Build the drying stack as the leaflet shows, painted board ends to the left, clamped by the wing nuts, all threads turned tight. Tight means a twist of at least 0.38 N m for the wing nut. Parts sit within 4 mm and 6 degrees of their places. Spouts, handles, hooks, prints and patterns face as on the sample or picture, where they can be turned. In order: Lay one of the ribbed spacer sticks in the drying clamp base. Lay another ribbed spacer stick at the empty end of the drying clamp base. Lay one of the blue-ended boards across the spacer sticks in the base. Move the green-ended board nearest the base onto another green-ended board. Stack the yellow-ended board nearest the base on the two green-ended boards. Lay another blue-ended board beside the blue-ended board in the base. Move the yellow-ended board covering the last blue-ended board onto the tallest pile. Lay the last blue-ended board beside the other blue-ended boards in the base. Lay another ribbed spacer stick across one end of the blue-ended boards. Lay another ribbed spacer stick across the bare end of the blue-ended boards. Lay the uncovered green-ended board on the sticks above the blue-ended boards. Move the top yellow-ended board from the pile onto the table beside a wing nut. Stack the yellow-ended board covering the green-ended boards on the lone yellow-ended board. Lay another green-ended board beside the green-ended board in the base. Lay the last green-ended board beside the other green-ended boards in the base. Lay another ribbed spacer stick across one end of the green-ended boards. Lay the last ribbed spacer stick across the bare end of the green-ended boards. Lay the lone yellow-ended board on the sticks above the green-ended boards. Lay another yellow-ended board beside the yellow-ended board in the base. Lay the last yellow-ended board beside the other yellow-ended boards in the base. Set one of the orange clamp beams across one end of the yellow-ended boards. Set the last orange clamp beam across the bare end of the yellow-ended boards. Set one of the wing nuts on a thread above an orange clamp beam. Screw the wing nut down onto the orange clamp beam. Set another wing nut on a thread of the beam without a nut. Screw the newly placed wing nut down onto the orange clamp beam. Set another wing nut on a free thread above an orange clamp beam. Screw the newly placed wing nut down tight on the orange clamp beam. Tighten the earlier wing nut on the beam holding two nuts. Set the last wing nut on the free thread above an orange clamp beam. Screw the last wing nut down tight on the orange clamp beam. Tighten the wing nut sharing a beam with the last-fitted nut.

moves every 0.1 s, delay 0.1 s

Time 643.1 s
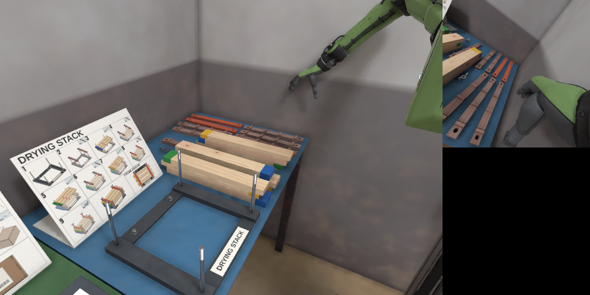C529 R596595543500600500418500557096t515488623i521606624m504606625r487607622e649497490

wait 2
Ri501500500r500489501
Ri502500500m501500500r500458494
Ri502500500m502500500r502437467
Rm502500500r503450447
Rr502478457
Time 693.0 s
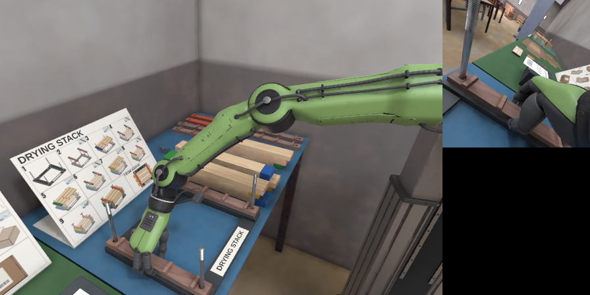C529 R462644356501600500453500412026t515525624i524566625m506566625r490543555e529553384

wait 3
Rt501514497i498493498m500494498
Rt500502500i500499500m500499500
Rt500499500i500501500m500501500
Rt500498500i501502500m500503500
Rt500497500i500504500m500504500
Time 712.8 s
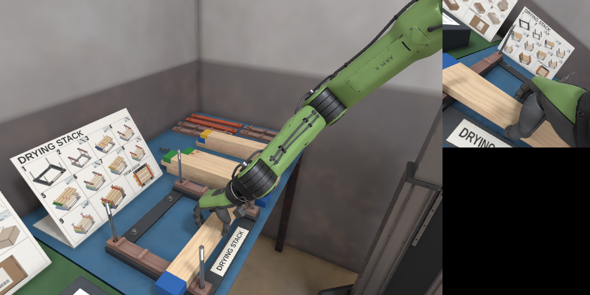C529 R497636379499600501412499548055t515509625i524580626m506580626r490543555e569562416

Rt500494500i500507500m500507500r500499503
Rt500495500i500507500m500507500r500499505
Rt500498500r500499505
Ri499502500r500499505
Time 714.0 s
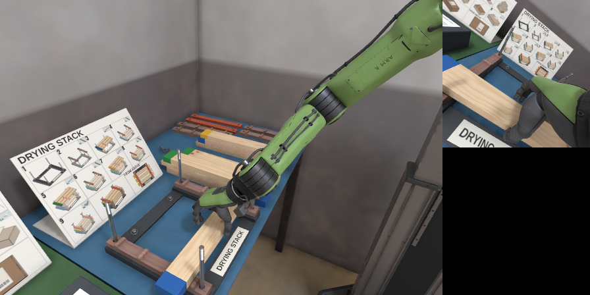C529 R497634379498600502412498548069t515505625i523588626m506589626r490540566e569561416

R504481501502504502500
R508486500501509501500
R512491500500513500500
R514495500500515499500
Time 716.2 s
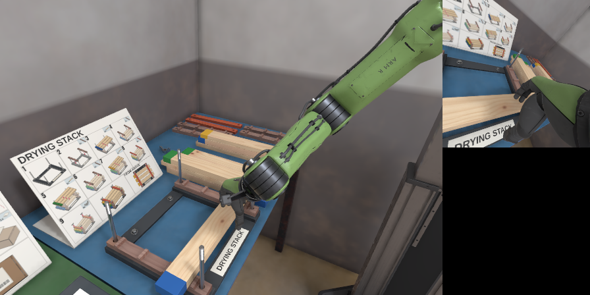C529 R509624380498600505466495594069t515505625i523588626m506589626r490540566e568565407

B531499453
B537498446
B542498439
R500501501 B545497432
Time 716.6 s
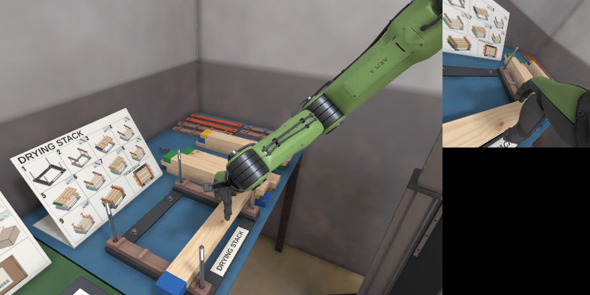C529 R503624390499600505479495598069t515505625i523588626m506589626r490540566e566565409

B548497427
R500500501t500501500 B551496423
B553496422
B553496421
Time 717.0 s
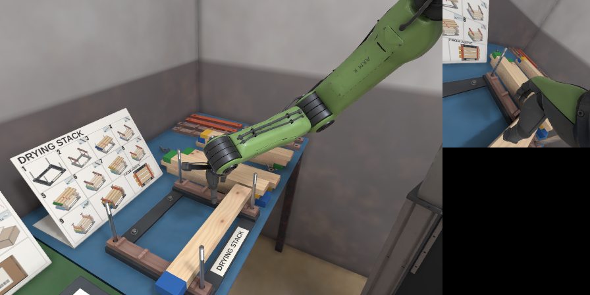C529 R496624407500600505501495600069t515505625i523588626m506589626r490540566e562565412

B552496423
B550496424
B547496429
B543497436
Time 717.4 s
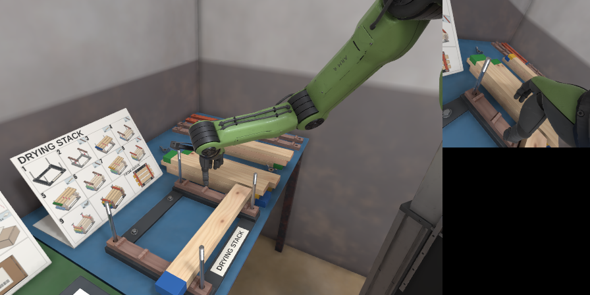C529 R493624427501600506524494597068t515505625i523588626m506589626r490540566e558565416

B539497443
B534498450
B528498459
R500499500 B521499469
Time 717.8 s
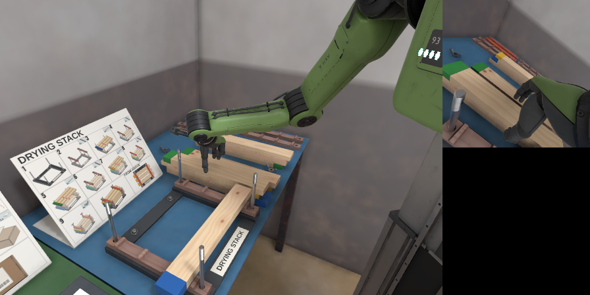C529 R494624443502600505542494591068t515505625i523588626m506589626r490540566e556565420

B514499479
B507499489
R501499499
hold
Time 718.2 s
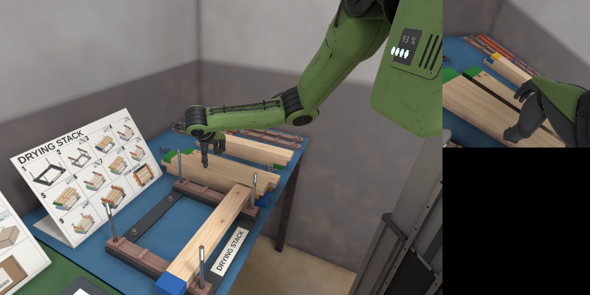C529 R494624448502600505547495588068t515505625i523588626m506589626r490540566e555565422

hold
hold
hold
hold
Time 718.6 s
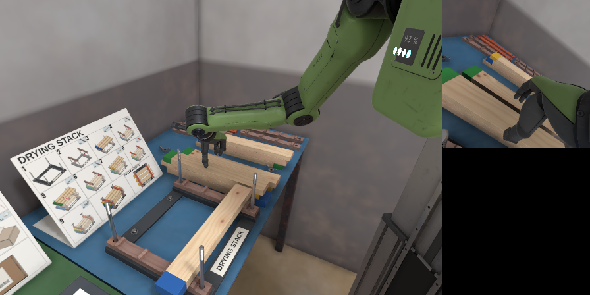C529 R495624448502600505547495588068t515505625i523588626m506589626r490540566e555565422

hold
R500501500
R501510500499500501500
R501518501498500501500
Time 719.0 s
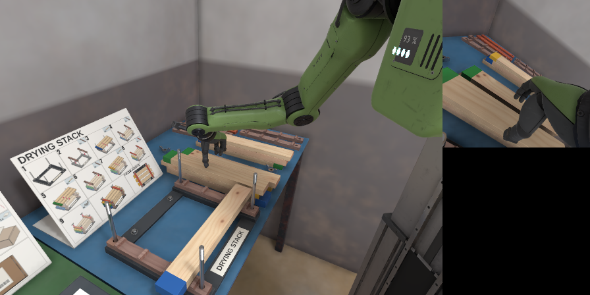C529 R495624448502600505548495588068t515505625i523588626m506589626r490540566e555565422

R501520501498500501500
R500517501498500501500
R500515500498500501500
R500513500
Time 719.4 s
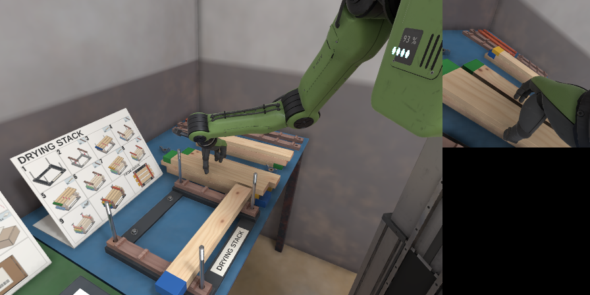C529 R495632449501600502548498588068t515505625i523588626m506589626r490540566e555566420

R501508500
hold
hold
hold
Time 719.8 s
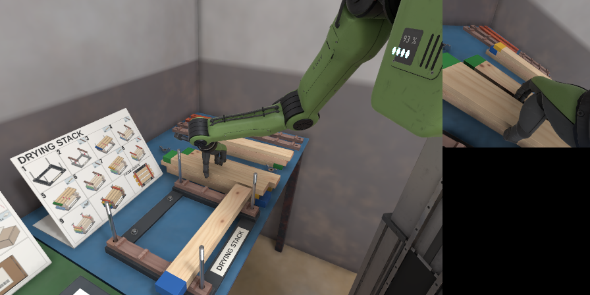C529 R495636449500600500548500588068t515505625i523588626m506589626r490540566e554567419

R500500499500500500500
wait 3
Rt500504500i500496500m500495500
hold
Rt500504500i500496500m500495500
Rt500504500i500495500m500495500
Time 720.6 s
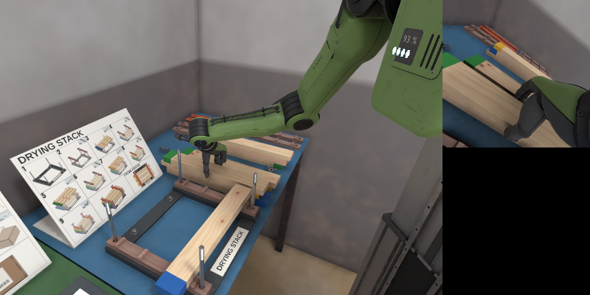C529 R495636448500600500548500588062t515508625i523585626m506585626r490540566e554567418

Rt500504500m500494500
Rt500504500i500495500m500494500
Rt500499500i500495500m500500499
Rt500504500i500498500m500497499
Rt501516498i500495499m500492498r500500498
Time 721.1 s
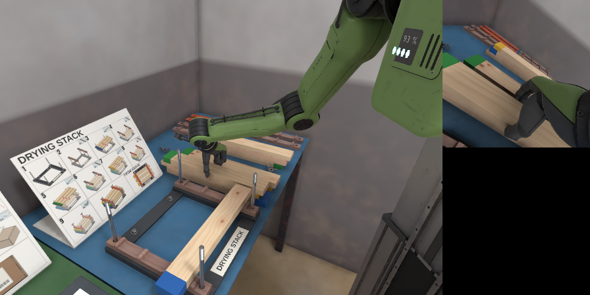C529 R495636448500600500548500588055t515510625i524580626m506580626r490540566e554567419

Rt502527495i499490498m500488497r500500497
Rt502529495i499488499m500486497
Rt502529494i499486498m499484496r500500497
R500499500i499485498r500500497
hold
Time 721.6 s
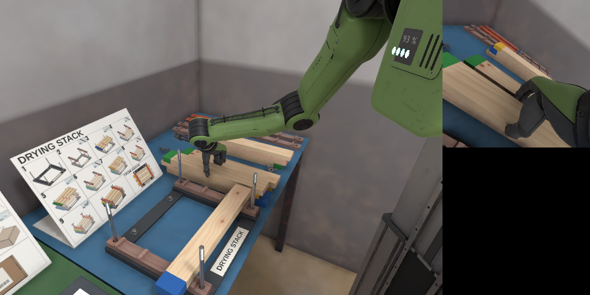C529 R495636448500600500548500588052t515513624i524580625m506580625r490540563e554567418

Rr500500497
hold
R500498500r500501497
R500489499501500500500
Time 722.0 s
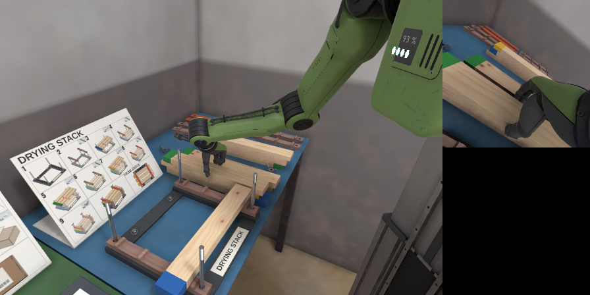C529 R495636449500600500548500588052t515513624i524579625m506579625r490540559e554567419

R500478499503500499500
R499466500504499498500t501529494r500501499
R498459501505499498500
R496467504504498498500
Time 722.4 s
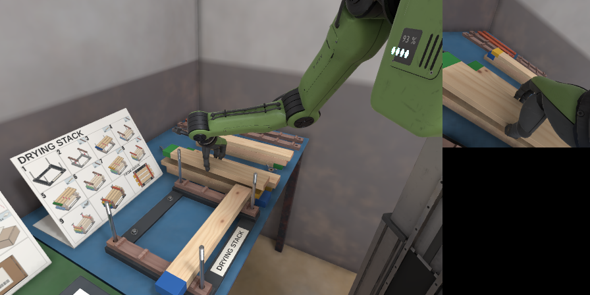C529 R495627449502600504547496588052t515513624i524579625m506579625r490542557e555565421

R494480509502497498500r499501499
R491490516501495498500
R489494520501494499500
R491496516501496500500
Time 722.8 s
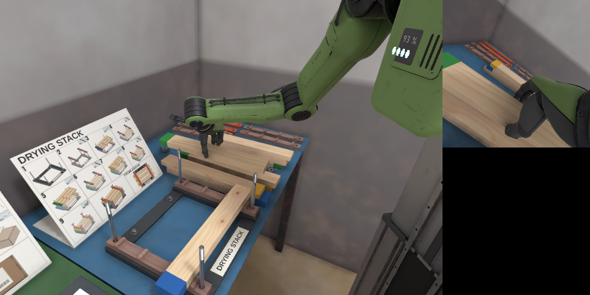C529 R493617453504600508543491590052t515513624i524579625m506579625r490543556e554562425

R496497508501498500500
R499498503
R500498500500499500500
hold
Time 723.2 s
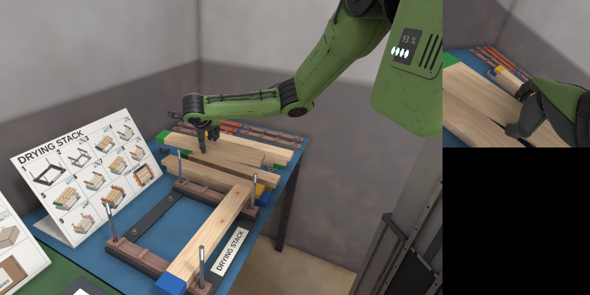C529 R491616458504599509539490591052t515513624i524579625m506579625r489543556e552560427

R500499500
B499500499
B496500489
B491500473
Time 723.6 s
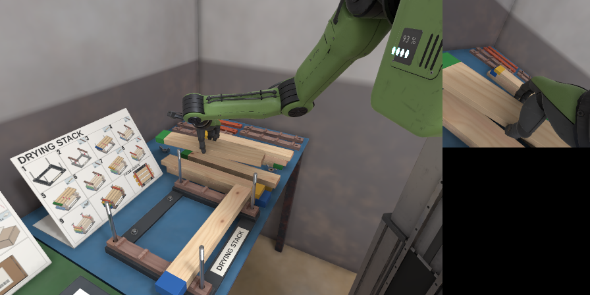C529 R491616458504599509538490592052t515513624i524579625m506579625r489543556e553560427

B488500458
B488501456
B492500469
hold
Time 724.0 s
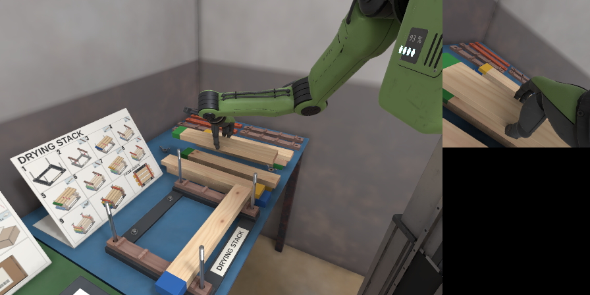C529 R503616465505599509545490589052t515513624i524579625m506579625r489543556e565560430

hold
hold
hold
hold
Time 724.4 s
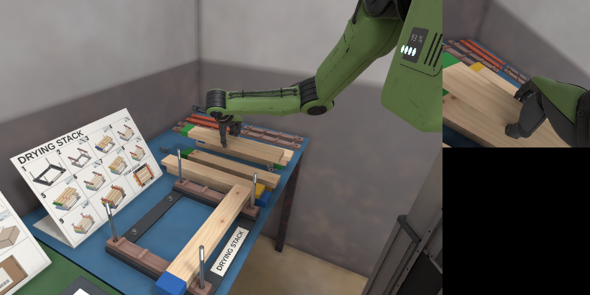C529 R509617468505599509549490587052t515513624i524579625m506579625r489543556e568560431

hold
hold
hold
R497512498498499501500
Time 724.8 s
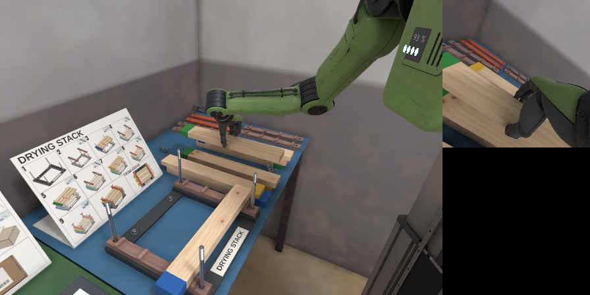C529 R510616468505599509548490587052t515513624i524579625m506579625r489543556e568560431

R496525498496499502500
R497532498495499503500
R497533497496500503500
R499526498497500502500
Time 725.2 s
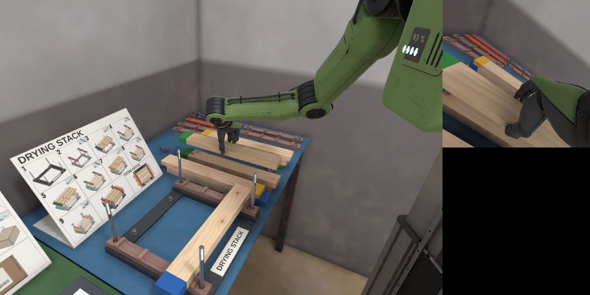C529 R508625468503600504547495588052t515513624i524579625m506579625r489543556e566562428

R499516499498500501500
R500511500499500501500
R501511499499500501500
R500507499499500501500
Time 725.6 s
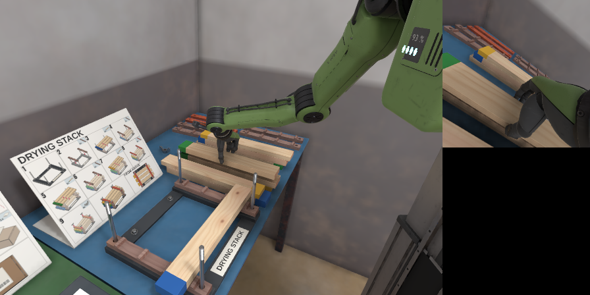C529 R508635467500600500548500588052t515513624i524579625m506579625r489543556e564564425

hold
hold
hold
hold
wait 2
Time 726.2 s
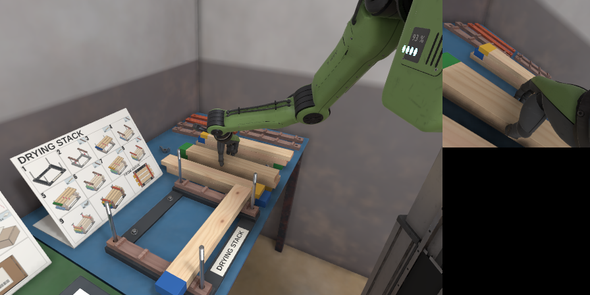C529 R508637467500600499548501588052t515513624i524579625m506579625r489543556e564564425

R500499500
hold
R500499500
R500499500
hold
R500500500t501522497i499489499m500488498
Rt500507500i500496500m500496500
Rt500499500i500501500m500501500
Rt500498500i500502500m500502500
Rt500498500i500504500m500504500
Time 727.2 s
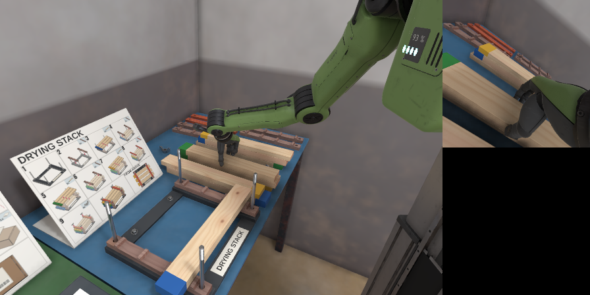C529 R508637467500600499548501588054t515511625i524580626m506580626r489543556e564564425

Rt500497500i500504500m500504500
Rt500494500i500506500m500506500r500498504
Rt500496500r500499505
Rt500498500r501499505
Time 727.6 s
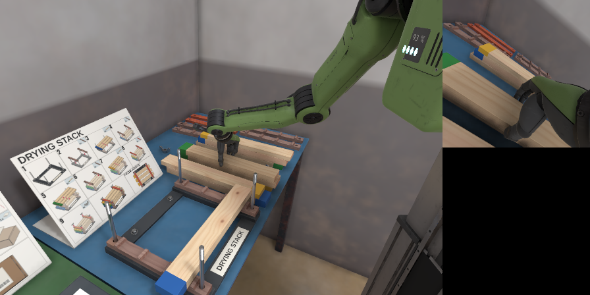C529 R508637467500600499548501588063t515507625i524585626m506585626r489542556e564564425

Rr501499506
Rt500501500
Rr500499504
hold
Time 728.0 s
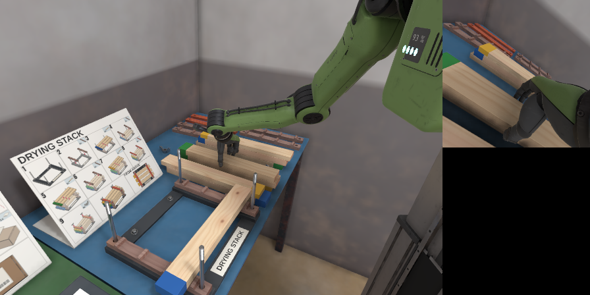C529 R508637467500600499548501588068t515505625i524588626m506588626r490540564e564564425

hold
R500491499501500499500
R500482499502500499500
R499479498502500499500
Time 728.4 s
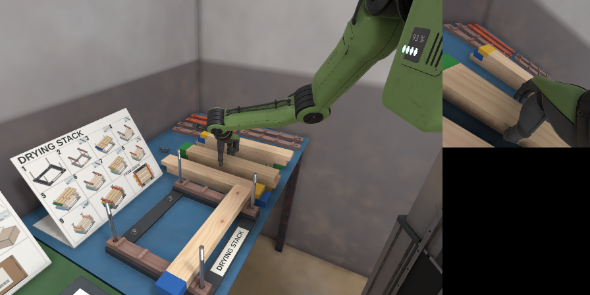C529 R508634467500600500548499588067t515506625i524588626m506588626r490540566e564564425

R498481496501501499500
R496484491500502499500
R493488487499502500500
R490493482497502500500
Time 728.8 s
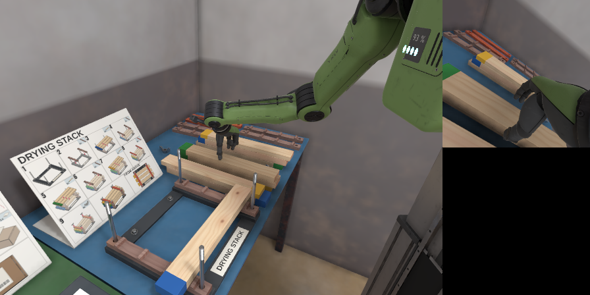C529 R507627465502600502549498587067t515506625i524588626m506588626r490540566e565563426

R487497480496503501500
R485500482496502503500
R485500487497501503500
R491500492498501502500
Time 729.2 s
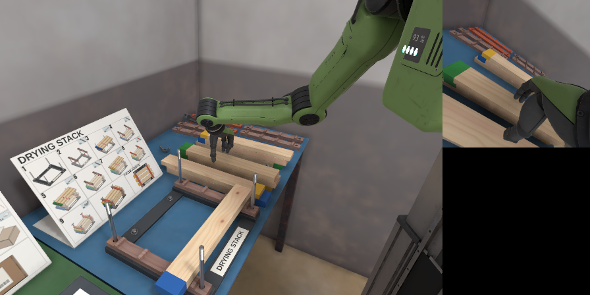C529 R501625457499600497552503586067t515506625i524588626m506588626r490540566e561565423

R496501496
R500501498
hold
hold
